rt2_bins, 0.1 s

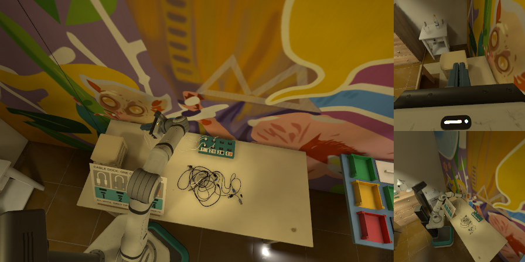R 501 360 1166, -38 79 -48, 90 43 0, 1. Base. Camera 173 -166 2194, 41 26 -87, 62 -78 6

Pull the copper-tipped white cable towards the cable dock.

0 123 138 120 128 128 131 255 128 128 128
